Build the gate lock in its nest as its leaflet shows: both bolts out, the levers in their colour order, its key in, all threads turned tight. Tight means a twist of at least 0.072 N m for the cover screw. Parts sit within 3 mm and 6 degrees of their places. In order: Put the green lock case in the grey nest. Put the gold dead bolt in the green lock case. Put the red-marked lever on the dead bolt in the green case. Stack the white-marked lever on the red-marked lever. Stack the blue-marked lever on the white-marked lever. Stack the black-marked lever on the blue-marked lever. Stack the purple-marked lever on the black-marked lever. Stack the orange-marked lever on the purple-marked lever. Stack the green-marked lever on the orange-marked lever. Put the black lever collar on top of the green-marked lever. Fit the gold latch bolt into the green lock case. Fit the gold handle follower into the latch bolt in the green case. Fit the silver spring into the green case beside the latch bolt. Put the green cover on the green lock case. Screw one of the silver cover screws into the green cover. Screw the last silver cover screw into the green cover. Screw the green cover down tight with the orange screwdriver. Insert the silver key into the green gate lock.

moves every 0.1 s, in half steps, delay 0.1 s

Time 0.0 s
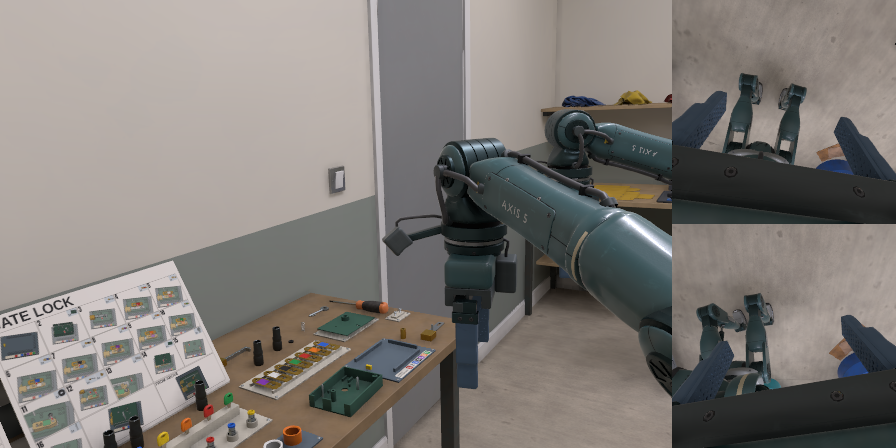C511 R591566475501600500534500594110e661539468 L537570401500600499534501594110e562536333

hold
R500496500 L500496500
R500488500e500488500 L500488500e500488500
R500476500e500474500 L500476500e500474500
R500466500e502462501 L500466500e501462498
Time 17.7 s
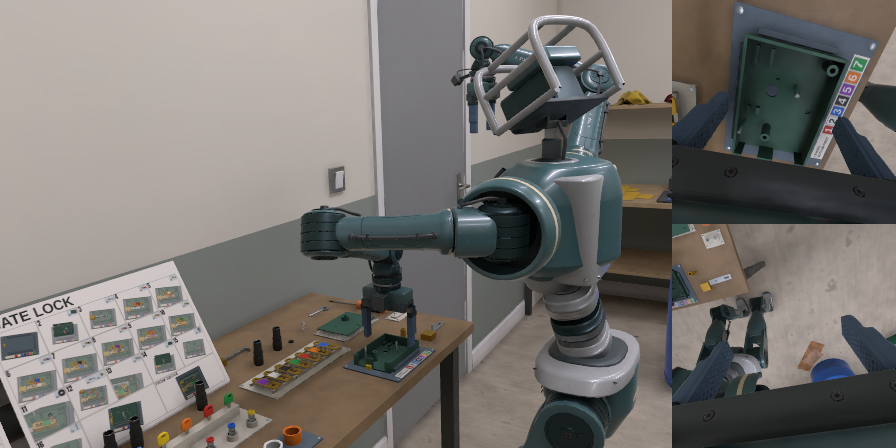C511 R601521651501600500558500581110e666494626 L529633569500600500582500443106e494552507

L575492573500496500460e527508599
L581498576500496500460e536510603
L582500579500498500460e545512601
L574510570500498500460e548520590
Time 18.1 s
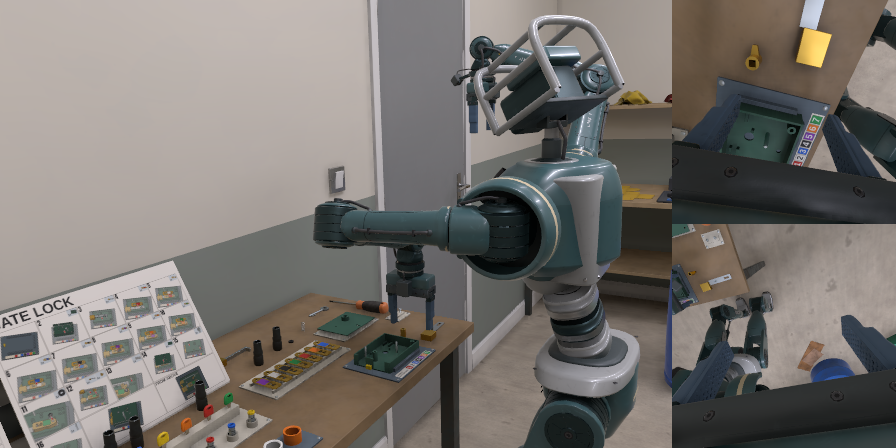C511 R601521651501600500558500581110e666494626 L546632585500600500583500445075e501554528

L563526559e544524572
L541528540502498499500
L520516518
L503504503
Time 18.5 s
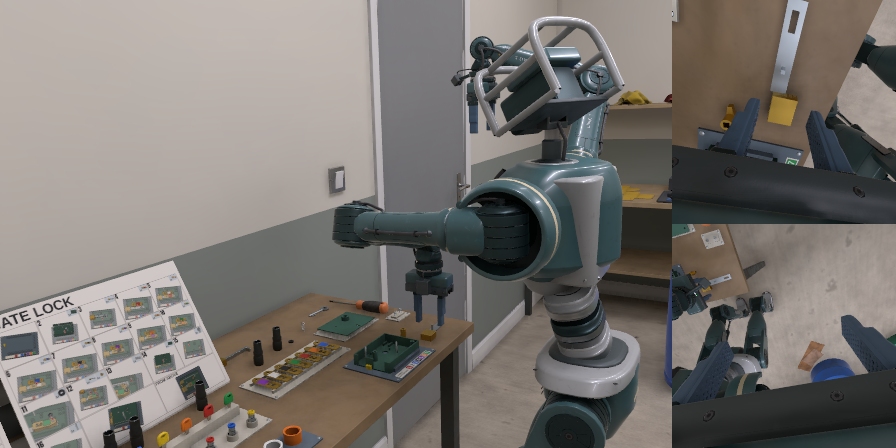C511 R601521651500600500558500581110e666494625 L555636594500600500584500446044e508558539

L498500499500500500500
hold
hold
L499526502
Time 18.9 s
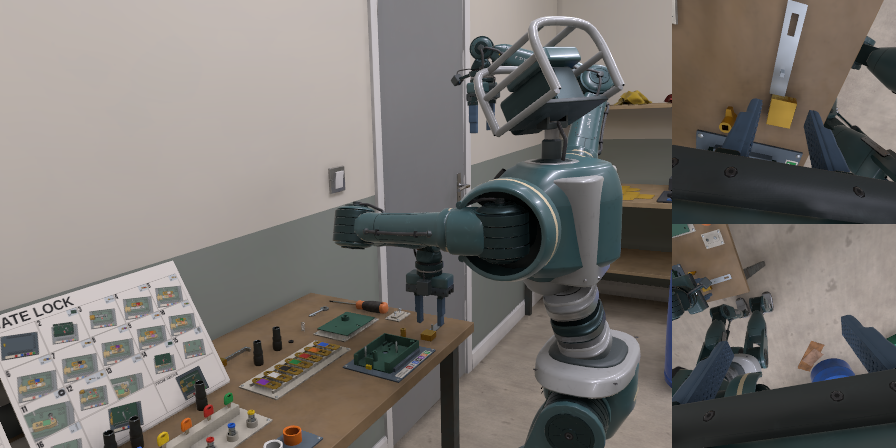C511 R601521651501600500558500581110e666494625 L555636594500600500584500446044e508558539

L498548501
L500542500
L500520500
hold
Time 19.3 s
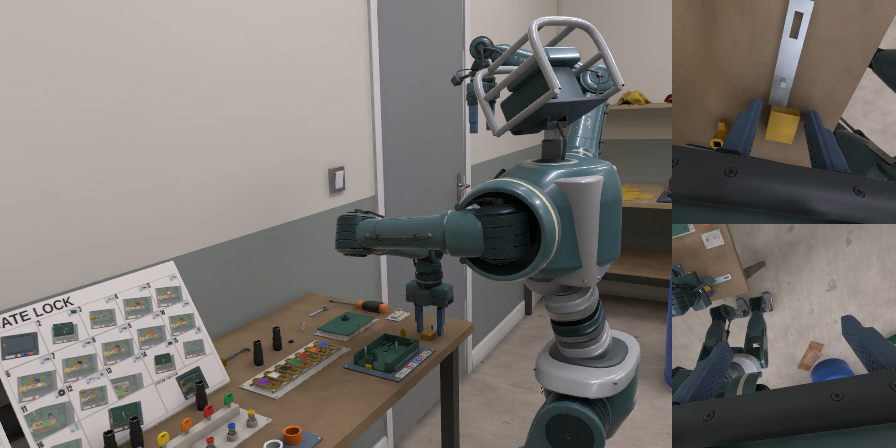C511 R601521651501600500558500581110e666494625 L555644594500600500584500446044e509563539

hold
hold
L500500500500498500478
hold
hold
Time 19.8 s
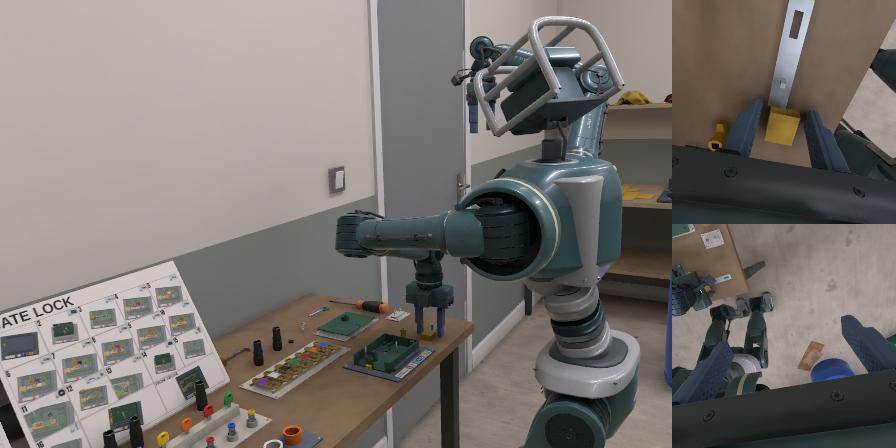C511 R601521651501600500558500581110e666494625 L555644594500600500585500447038e509563539

hold
hold
hold
L500488500500502500493
L500468500500502500504
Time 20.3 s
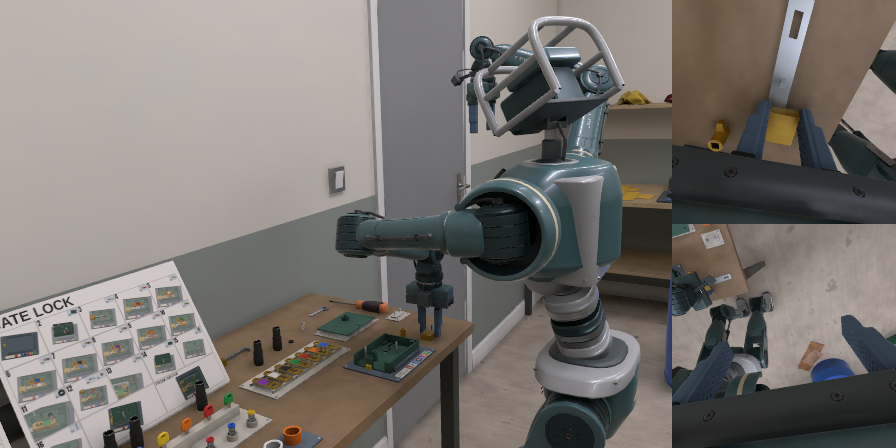C511 R601521651501600500558500581110e666494625 L555644594500600500584500447029e509563539

L493448494
L484436481
L467446460e469460456
L452470439500502500500e459468437
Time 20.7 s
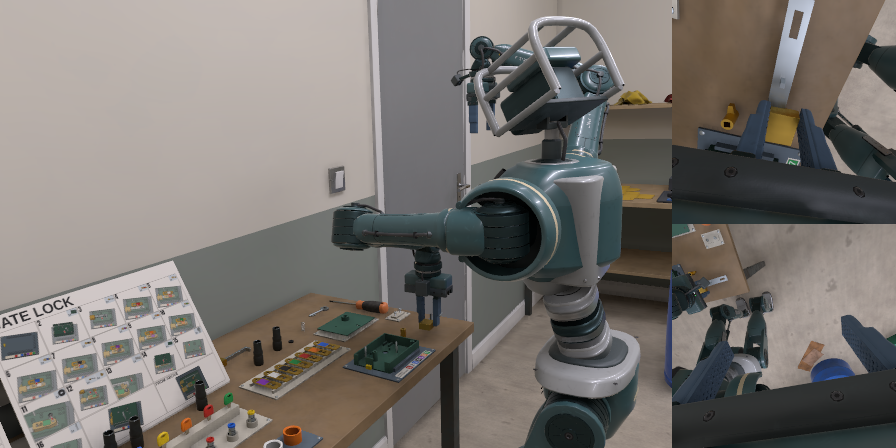C511 R601521651501600500558500581110e666494625 L553633591500600501584500446029e505556534

L440488425e456480417
L437496420498502499500e458488410
L437498420498502499500e466490406
L439500421499504502500e472486405
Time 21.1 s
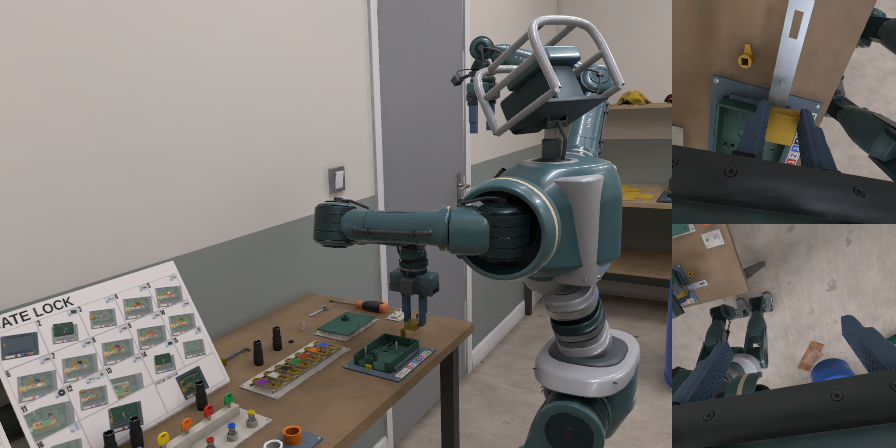C511 R601521651501600500558500581110e667493626 L540630575500600500583500445029e496552515

L438500423
L438498423500502500500
L442508426498502499500
L448516434
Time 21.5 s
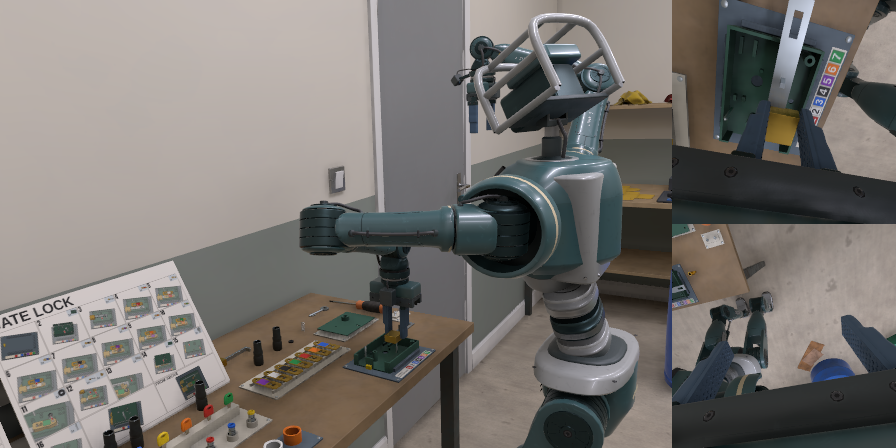C511 R601521651501600500558500581110e667493626 L527630559500600501582500443029e493551493

L465518453
L483510479500502500500
hold
hold
